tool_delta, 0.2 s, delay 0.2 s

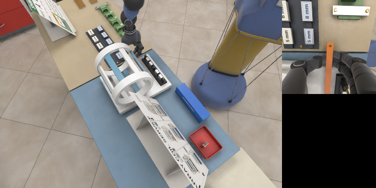R -60 796 662, 2 100 1, 87 -2 50, 12, tips 0 -17 176, 15 17 178, -15 18 178. Base. Camera 844, -1 90 44, 100 1 0

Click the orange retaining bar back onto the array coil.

R500501481500500500488t500528486i500478490m500478491 B500500500
